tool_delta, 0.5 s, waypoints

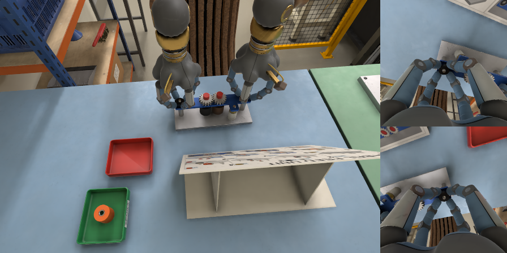R -50 530 428, 0 100 0, -55 0 83, 27, tips 0 -22 179, 24 0 180, 0 24 180, -23 0 179. L 169 530 450, 0 100 0, -40 0 -92, 27, tips 0 24 180, 23 1 180, 0 -22 180, -23 0 180. Base. Camera 630, -3 85 52, 100 3 0

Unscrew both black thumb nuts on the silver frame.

R500501501500500500483t500508496i488500494m500488494r512500495 L500500501500500500482t500482491i479499486m500520487r520500488 B500500500
